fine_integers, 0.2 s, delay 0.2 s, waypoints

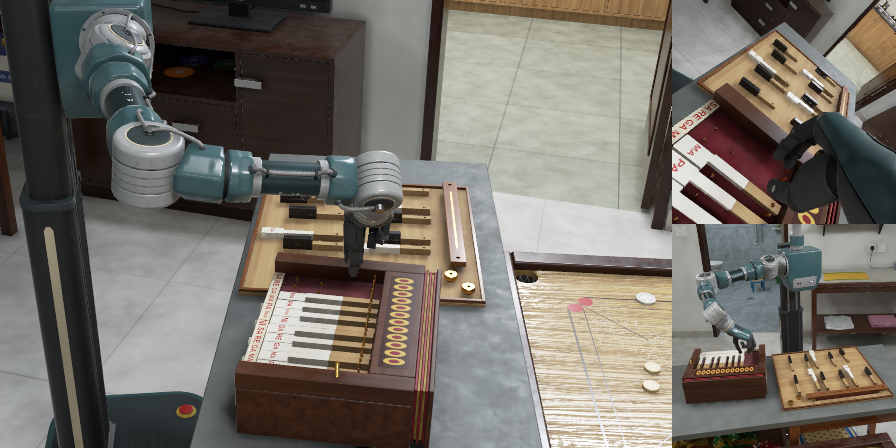R 438 -403 165, -5 -1 -100, 12 99 -2, 20, tips 15 30 125, 22 65 126, 5 65 126, -10 41 66, -21 39 60. Base. Camera 230 -1686 960, 12 86 -49, 99 -12 2
43776,-40343,16466,-1806,-30856,210,2023,1514,2979,12500,2243,6529,12561,523,6477,12557,-994,4056,6621,-2148,3901,5984,0,0,0

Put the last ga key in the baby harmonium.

43684,-30474,17472,-1796,-30823,192,1888,1525,2958,12481,2350,6370,12531,569,6343,12555,-1021,3977,6644,-2105,3976,5942,-22,5,4
